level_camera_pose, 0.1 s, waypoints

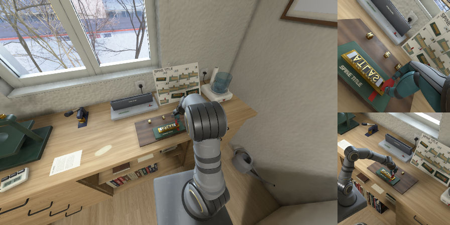R 56 594 492, 8 98 -19, -36 21 91, 9, tips 13 24 104, 13 54 105, 6 38 52. Camera 683, 0 72 69, 100 0 0
R514649373508598481464521591009t500500500i500500500m500500500

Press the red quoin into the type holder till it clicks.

R513652373508598481464521591000t501510497i501490497
